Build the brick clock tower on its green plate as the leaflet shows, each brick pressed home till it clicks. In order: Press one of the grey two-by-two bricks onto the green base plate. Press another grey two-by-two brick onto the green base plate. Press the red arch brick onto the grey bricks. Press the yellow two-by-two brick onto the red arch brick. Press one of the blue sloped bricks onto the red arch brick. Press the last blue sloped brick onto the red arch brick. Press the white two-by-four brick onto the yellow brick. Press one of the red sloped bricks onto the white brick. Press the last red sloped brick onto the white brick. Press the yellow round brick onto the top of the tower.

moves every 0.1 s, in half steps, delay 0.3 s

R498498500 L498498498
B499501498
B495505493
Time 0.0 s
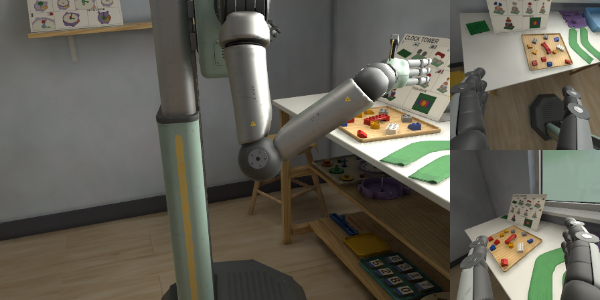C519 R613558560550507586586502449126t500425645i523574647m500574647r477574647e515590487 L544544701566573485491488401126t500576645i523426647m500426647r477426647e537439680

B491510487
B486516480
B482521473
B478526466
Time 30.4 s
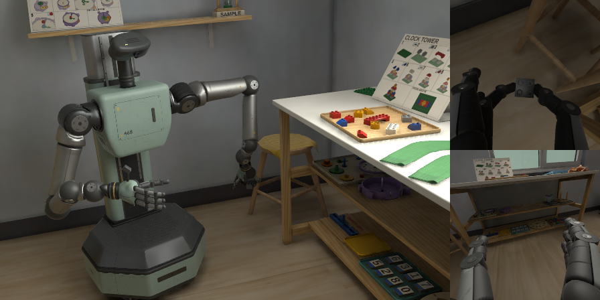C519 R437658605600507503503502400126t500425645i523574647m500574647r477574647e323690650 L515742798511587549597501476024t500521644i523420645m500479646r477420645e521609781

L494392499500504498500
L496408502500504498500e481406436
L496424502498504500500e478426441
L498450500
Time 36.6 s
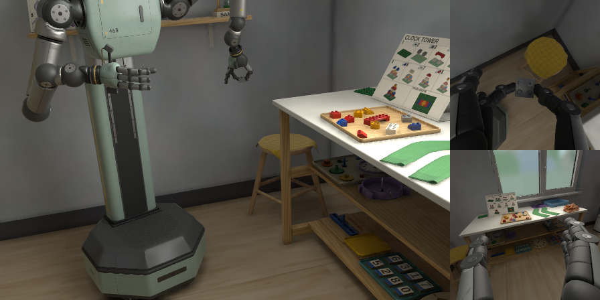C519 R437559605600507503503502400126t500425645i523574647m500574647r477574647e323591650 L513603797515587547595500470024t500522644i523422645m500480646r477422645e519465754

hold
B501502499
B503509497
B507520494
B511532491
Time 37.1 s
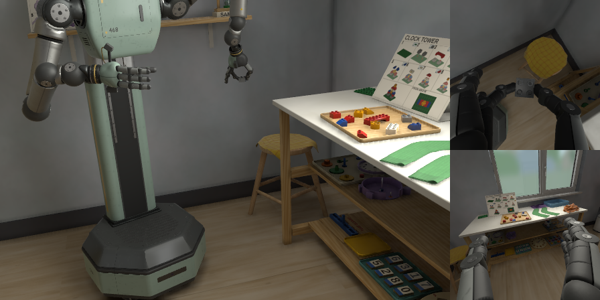C519 R437558605600507503503502400126t500425645i523574647m500574647r477574647e323590650 L513603797515587547595500470024t500522644i523423645m500480646r477423645e519465754

B515541488
B518549486
B520555484
B521559483
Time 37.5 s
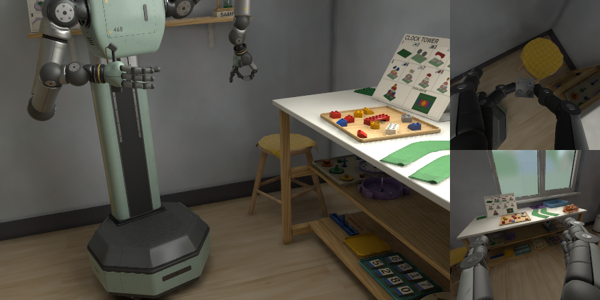C519 R442558606600506502502502400126t500425645i523574647m500574647r477574647e330590653 L522602797516587547595500468024t500522644i523423645m500480646r477423645e527465753

B522559483
B522559483
B522558482
B520553484
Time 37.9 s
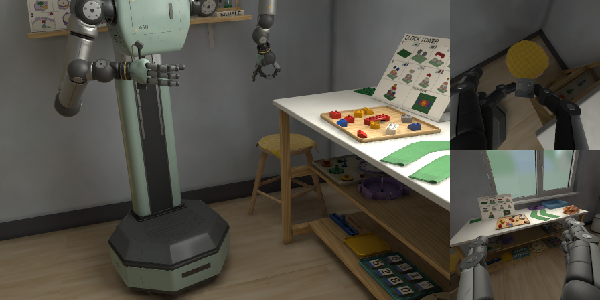C519 R462558610600507497497502400126t500425645i523574647m500574647r477574647e351590662 L551603797518587546593500463024t500522644i523423645m500480646r477423645e553465753

B517547486
B513538489
B510529491
B506517495
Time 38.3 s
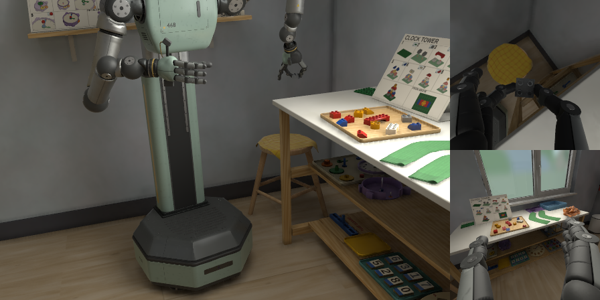C519 R483558612599507492492502400126t500425645i523574647m500574647r477574647e375590670 L581603794520587545591500459024t500522644i523423645m500480646r477423645e581465750

B503507498
hold
hold
hold
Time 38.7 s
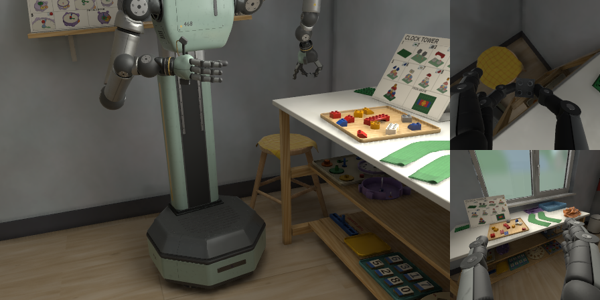C519 R494558614599507489489502401126t500425645i523574647m500574647r477574647e387590674 L597603793521587545590500456024t500522644i523423645m500480646r477423645e595464749

hold
hold
hold
hold
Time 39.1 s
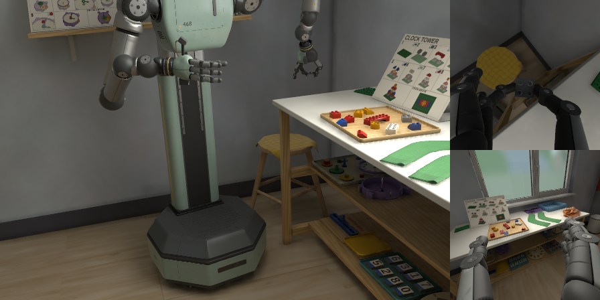C519 R493558613599507489489502401126t500425645i523574647m500574647r477574647e387590674 L596603792522587545590500456024t500522644i523423645m500480646r477423645e595465749

hold
L508498499500504500500
L521496494500508500500
L539494488500516500500
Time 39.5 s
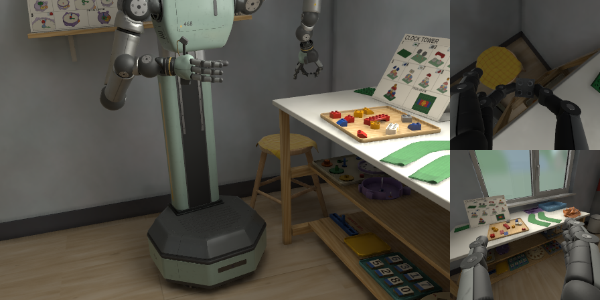C519 R494558613599507489489502401126t500425645i523574647m500574647r477574647e387590674 L597603793522587545590500456024t500522644i523423645m500480646r477423645e596465749

L560494482500522500500
L581494476502526500500e500496464
L595494472502526500500e500500458
L600496470500526502500
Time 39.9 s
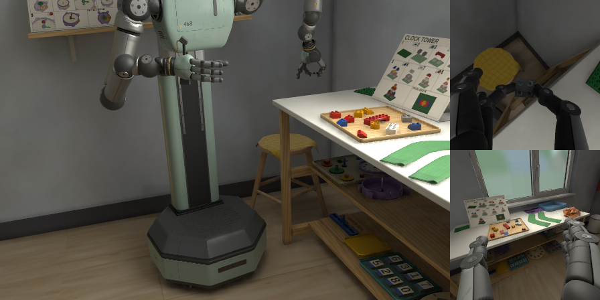C519 R494558613599507489489502401126t500425645i523574647m500574647r477574647e387590674 L602602791524587543587500450024t500522644i523423645m500480646r477423645e595464748

L600496470500526500500
L599500472500526500500
L598506470500526500500e512518501
L600510470502528500500e515526506
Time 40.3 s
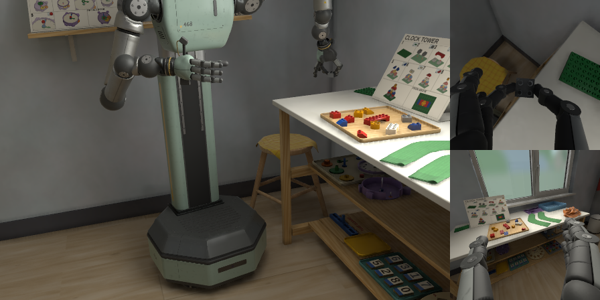C519 R494558613599507489489502401126t500425645i523574647m500574647r477574647e387590674 L622602785531587539576502435024t500522644i523423645m500480646r477423645e595463742

L594516472502526500500e518532504
L575526478500524500500e519540506
L554530484500522500500e519540510
L529526493500518498500
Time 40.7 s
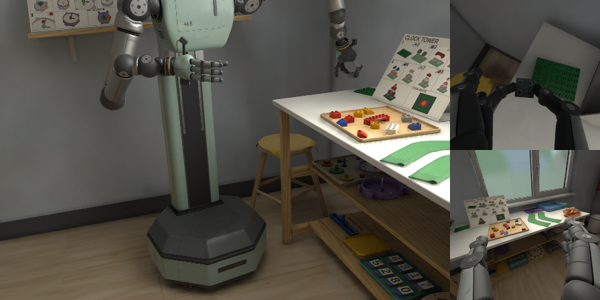C519 R494558613599507489489502401126t500425645i523574647m500574647r477574647e387590674 L645604779538587532561503421024t500522644i523423645m500480646r477423645e597467741

L510518497500510498500
L500508500500504500500
L498500500
hold
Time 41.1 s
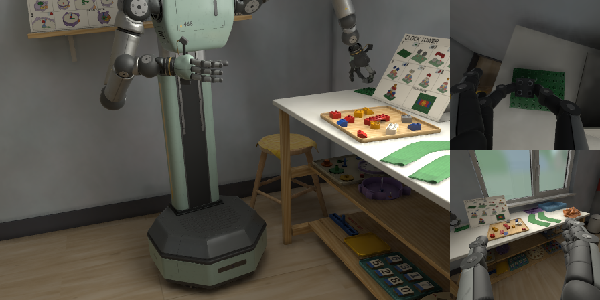C519 R494558613599507489489502401126t500425645i523574647m500574647r477574647e387590674 L658610775543587526547503412024t500522644i523423645m500480646r477423645e601475743

hold
hold
hold
L496498502
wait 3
L494506499
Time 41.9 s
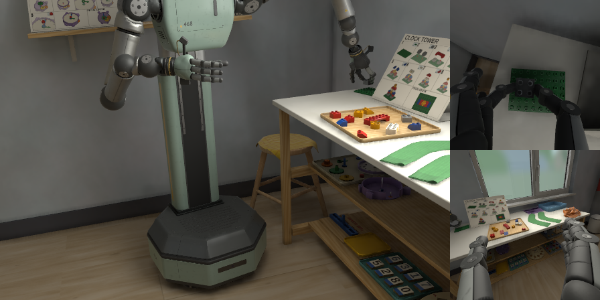C519 R494558613599507489489502401126t500425645i523574647m500574647r477574647e387590674 L658611775543587526546504411024t500522644i523423645m500480646r477423645e602477743

L492516499498498502500
L492520499498498504500
L492518499497498506500
L490514499
L494508499
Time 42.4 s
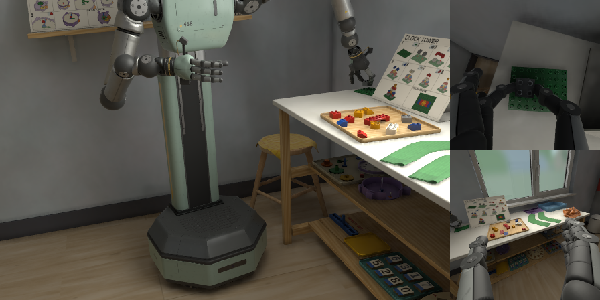C519 R494558613599507489489502401126t500425645i523574647m500574647r477574647e387590674 L657613775542587525546503411024t500522644i523423645m500480646r477423645e602478744

L498504500
L502500500
L500500502
L497500506
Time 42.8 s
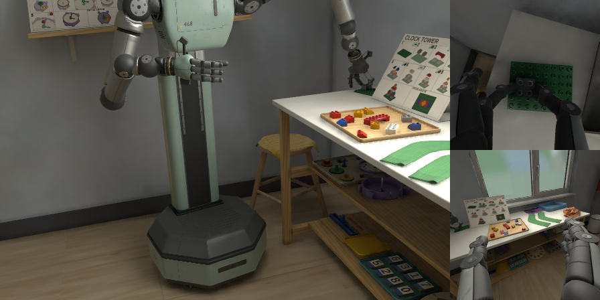C519 R494558613599507489489502401126t500425645i523574647m500574647r477574647e387590674 L656617774540588525547503412024t500522644i523423645m500480646r477423645e603480744

L493506505
L492512501
L494522499e506520515
L496534500
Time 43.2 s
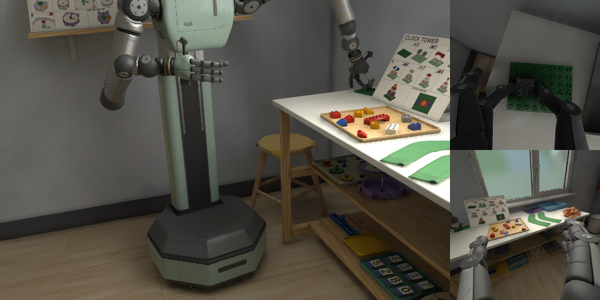C519 R494558613599507489489502401126t500425645i523574647m500574647r477574647e387590674 L656617774540588525547503412024t500522644i523423645m500480646r477423645e603481745

L496530500t500469484m500546471
hold
L496530502
hold
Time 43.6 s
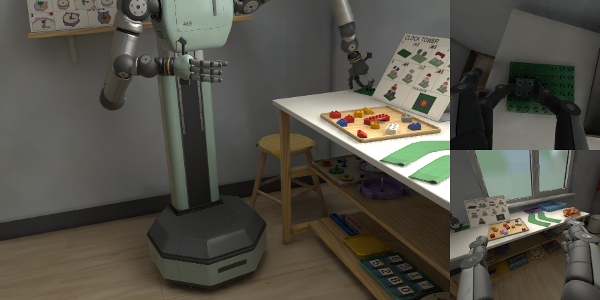C519 R493558613599507489489502401126t500425645i523574647m500574647r477574647e387590674 L656619774541588525547503412024t500521643i523423645m500479646r477423645e604483746

L496528502t500477490m500538481
L496518502t500492498m500515496
L496506502t500501500m500501500
L498502502t500501500m500501500
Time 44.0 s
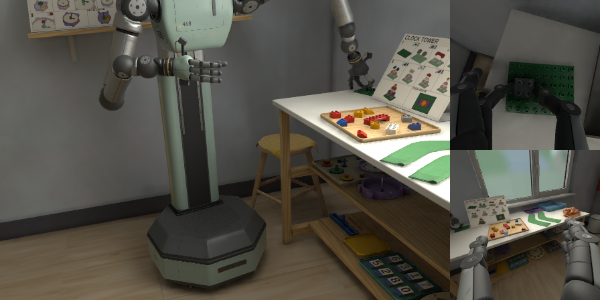C519 R493558613599506489489502401126t500425645i523574647m500574647r477574647e387590674 L656619774542587525547503412024t500520643i523423645m500478645r477423645e604483746

L498498502t500501500m500501500
L498496502t500501500m500501500
L498494500t500503500m500499500
L496486498t500508501i500492496m500494500r500492496
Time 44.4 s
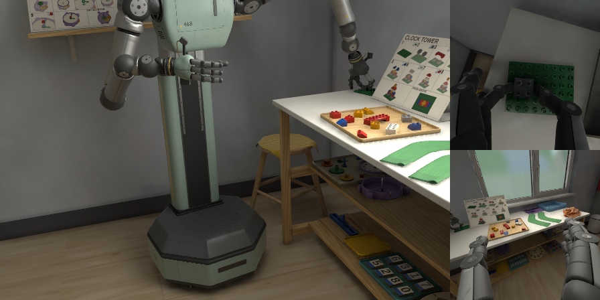C519 R494558613599507489489502401126t500425645i523574647m500574647r477574647e387590674 L656619774540588525547503412028t500522643i523423645m500476646r477423645e604482745

L491476493t500510501i500485492m500493500r500485492
L479468474t500508501i500484491m500495500r500484491
L467464452500504498500t500504501i500485490r500485490e484462476
L455464431502510496500i500489492r500489492e482458466
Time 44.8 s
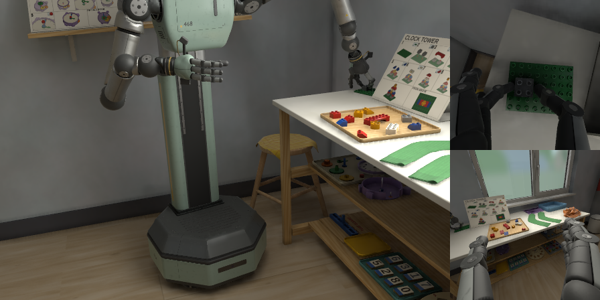C519 R494558613599507489489502401126t500425645i523574647m500574647r477574647e387590674 L656617774540588525547503412036t500526643i523419644m500473646r477419644e603481745

L449470416502514496500i500491493r500491493e481464456
L452476404502516496500e481472450
L456482401502516496500e481480448
L464486406502514496500
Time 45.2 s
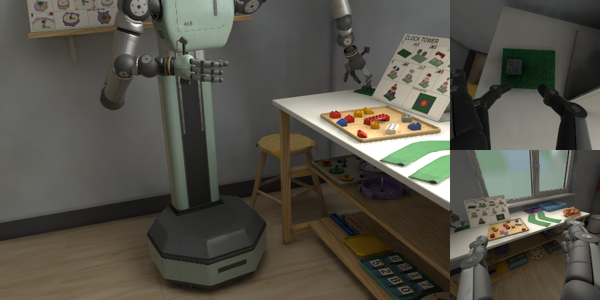C519 R494558613599507489489502401126t500425645i523574647m500574647r477574647e387590674 L649610761543587523542503409045t500532644i523401633m500469646r477401633e600473739

L471486412500514496500i500499499r500499499e471494398
L475488411500514496500e443504335
L476492403500514496500e419522312
L479494397500514496500e407532335
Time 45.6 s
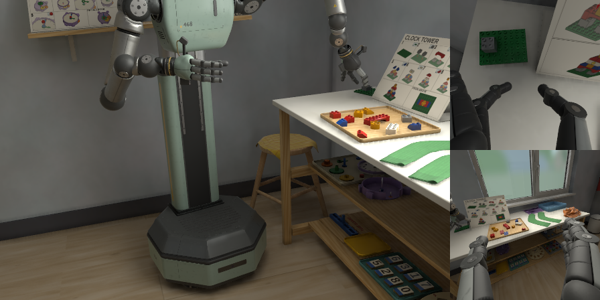C519 R494558613599507489489502401126t500425645i523574647m500574647r477574647e387590674 L640606740547586520532504405045t500532645i523398630m500469646r477398630e596468728

L483492394500516496500e402534363
L489494394501516494500i500498498e405534391
L495496393501516494500r500498498e411534414
L501498392500516496500e410540424
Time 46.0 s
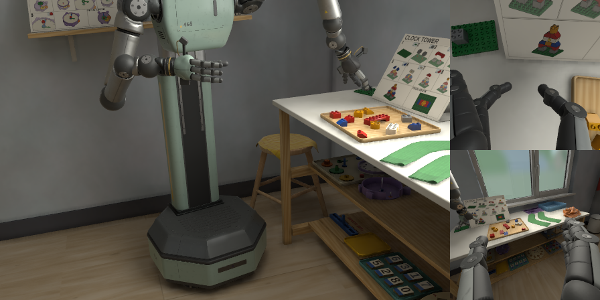C519 R494558613599507489489502401126t500425645i523574647m500574647r477574647e387590674 L636605719552584515522504402045t500532645i523399630m500469646r477399630e580471692

L510498390500516496500e411550432
L515498393501516494500e418558443
L520500391499518494500e432556457
L523502394498518496500e464542476
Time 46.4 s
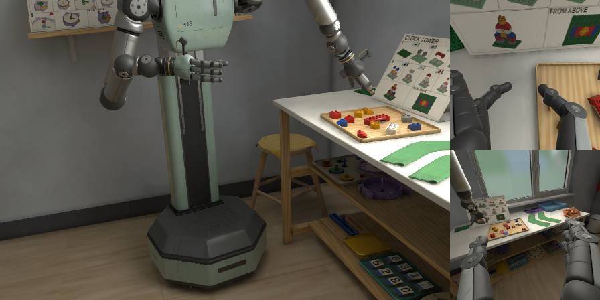C519 R494558613599507489489502401126t500425645i523574647m500574647r477574647e387590674 L636604695557582509510504401045t500532645i523399631m500469646r477399631e560479671

L531504397498516496500e495528491
L539506402499516494500e505532494
L542508404499516494500e501548492
L542508410498516496500e507556493
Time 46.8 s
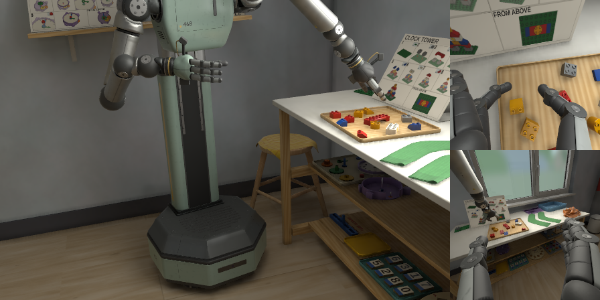C519 R493558613599507489489502401126t500425645i523574647m500574647r477574647e387590674 L641604671560580502498504400045t500532645i523399631m500469646r477399631e546490662

L540508428498516496500
L534510449498514496500e516540502
L521510474498508496500e508540499
L509506487498504498500e500528498
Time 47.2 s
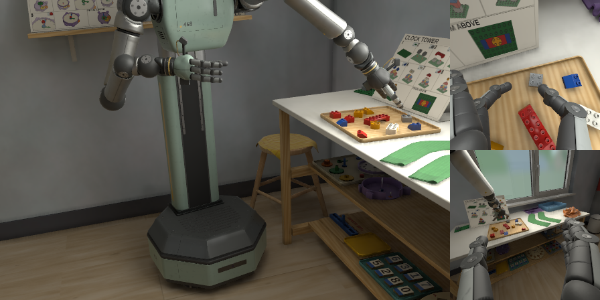C519 R493558613599507489489502401126t500425645i523574647m500574647r477574647e387590674 L651606650563578494486504401045t500532645i523399631m500469646r477399631e547499660

Le500510500
L500500502500502500500
hold
hold
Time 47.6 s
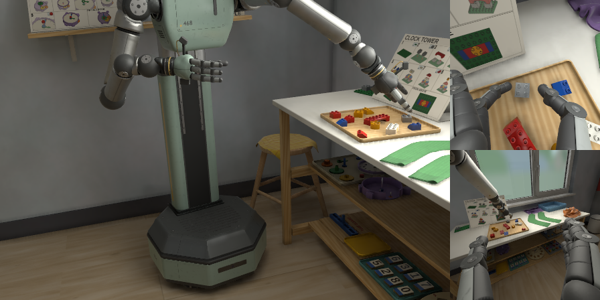C519 R494558613599507489489502401126t500425645i523574647m500574647r477574647e387589675 L655609644564576490481504402045t500532645i523399631m500469646r477399631e548506660

hold
hold
L502500504
hold
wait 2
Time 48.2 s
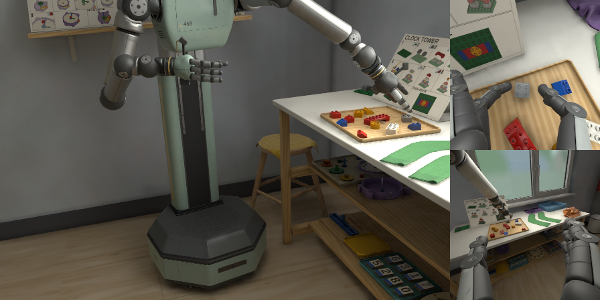C519 R493558613599507489489502401126t500425645i523574647m500574647r477574647e387590674 L655609644564576490480504402045t500532645i523399631m500469646r477399631e548506660

L498512504t500497500i500498498m500503500r500498498
L497528508500498500500t500496500m500505500
L499534508t500496500
L500534504t500496500i500498498m500505500r500498498
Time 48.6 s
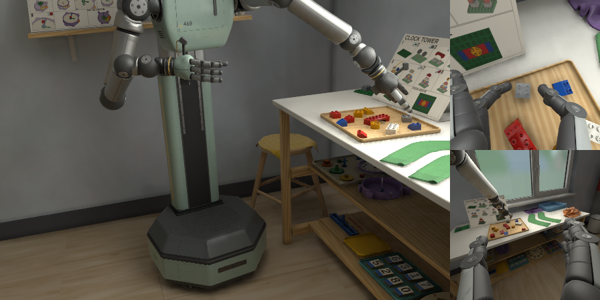C519 R493558613599507489489502401126t500425645i523574647m500574647r477574647e387590674 L655609645564576490480504402045t500532645i523399631m500469646r477399631e549506660

L498524502t500496500m500504500
L498514502t500496500m500504500
L500504502t500496500m500504500e496516500
Lt500496500m500504500e494520497
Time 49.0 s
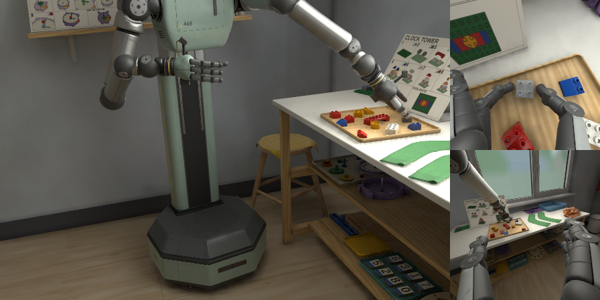C519 R494558613599507489489502401126t500425645i523574647m500574647r477574647e387590674 L655617646564576491481504402035t500528645i523400631m500475646r477400631e550511661

Lt500501500m500501500
L498498502t500489496i500499499m500519493r500499499
Lt500476490i500502502m500536481r500502502
L500496502t500467484i500505504m500545471r500505504
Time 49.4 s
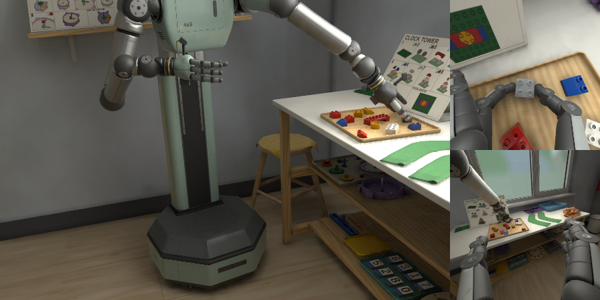C519 R493558613599507489489502401126t500425645i523574647m500574647r477574647e387591674 L655618646564576490481504402029t500524645i523400631m500477647r477400632e549515661

L497488506i500507505m500544472r500507505
L493480513t500468484i500507505r500507505
L480472532498504500500i500507505r500507505
L468466553498506500500i500507504r500507504
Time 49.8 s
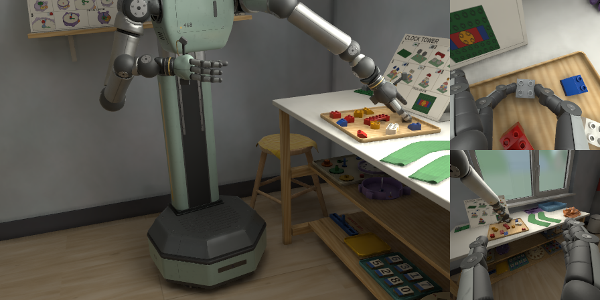C519 R494558613599507489489502401126t500425645i523574647m500574647r477574647e387591674 L655617646564576490481504402025t500523644i523403634m500480645r477404635e549515660

L460466576500512500500i500507504r500507504e473466493
L454468592500518500500e484464496
L455474600500520500500i500506503r500505503e498472500
L457480600502520500500i500506503r500505503e504482502
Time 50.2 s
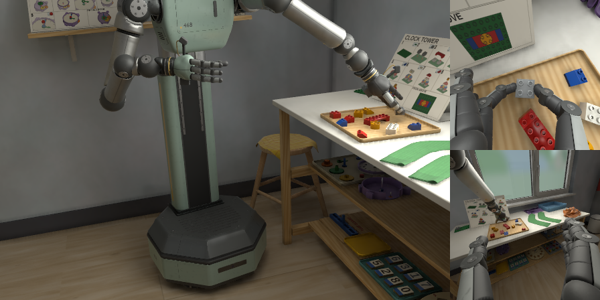C519 R494558613599507489489502401126t500425645i523574647m500574647r477574647e387591674 L650611654564576487477503403025t500522644i523412640m500480645r477412641e544510659

L463482601500520500500
L467484605500520502500i500504502r500502501
L470486607500520502500e564508519
L476488610500520502500e589514534
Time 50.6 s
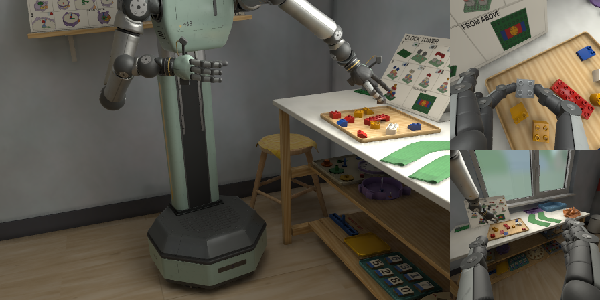C519 R493558613599507489489502401126t500425645i523574647m500574647r477574647e387590674 L640606675561576478463504407025t500522644i523419644m500480645r477418644e542503659

L482490609500520502500e614524548
L489492605500520502500e632530568
L496492598500520500500e633526589
L502492591500520500500e629500608
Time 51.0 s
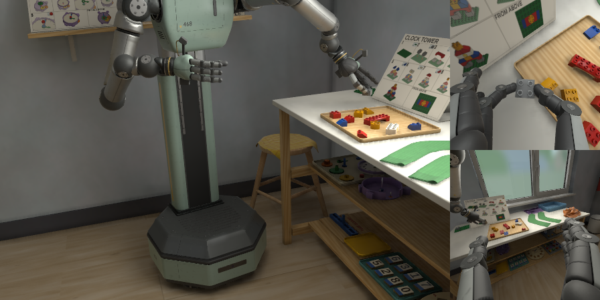C519 R493558613599507489489502401126t500425645i523574647m500574647r477574647e387590674 L633603698557576470450504414025t500522644i523422645m500480645r477420644e555505663

L509494589500518502500e630456637
L514496592498518502500e619434664
L520498597498520500500e593442667
L532500600500522500500e565460662
